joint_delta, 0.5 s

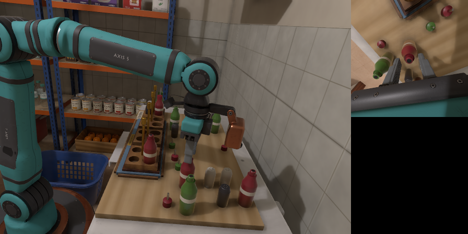R joints 11 1 96 0 83 4, 658 -121 133, 0 0 -100, 26 97 0, 40. Camera 603 -657 472, 0 92 -39, 99 4 9

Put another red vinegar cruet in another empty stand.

R500500502500498500469
